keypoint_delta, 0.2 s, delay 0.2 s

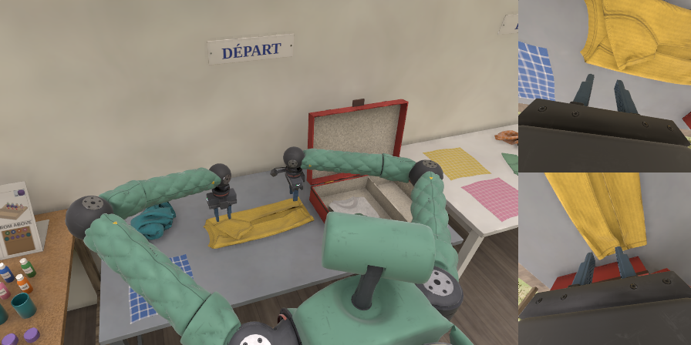R 168 1045 1166, 7 100 2, -23 0 97, 38. L -131 1039 1020, 3 100 -6, 95 0 32, 38. Base. Camera 1192, 1 62 78, 100 -1 0

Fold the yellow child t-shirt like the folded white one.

R484457463480501491486501501 L455463547511498480503498477 B500500500
